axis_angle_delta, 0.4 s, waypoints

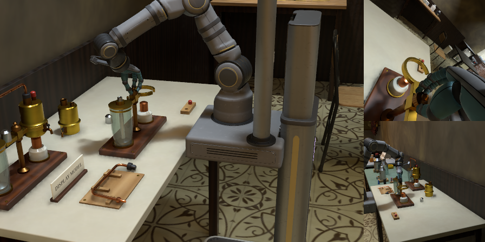R 400 60 172, 1 -5 -100, -40 -91 4, 14, tips 5 28 103, 22 51 104, 7 58 105. Base. Camera -231 1491 733, 28 -87 -40, -96 -29 -3

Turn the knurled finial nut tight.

position: -0.2 0.0 0.1; rotation: 0.25 0.13 -0.96 1.6; gripper: 0.0; thumb: 1.8 2.5 -1.2; index: -0.4 -0.9 -0.4; middle: -0.2 -1.8 -0.8
base: 0.0 0.0 0.0
